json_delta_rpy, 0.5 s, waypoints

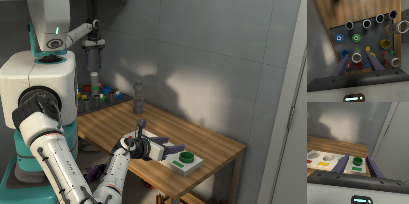R 488 -64 979, 79 53 -31, 56 -83 0, 68. L 230 765 1049, 1 -1 -100, -89 -47 0, 68. Camera 187 -981 1547, 21 90 -38, 98 -22 4

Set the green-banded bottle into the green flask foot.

{"right": {"position": {"x": 0.2, "y": -0.1, "z": 0.2}}, "left": {"position": {"x": -4.1, "y": 30.3, "z": -12.1}, "rotation": {"roll": 0.7, "pitch": 0.2, "yaw": 0.3}}}
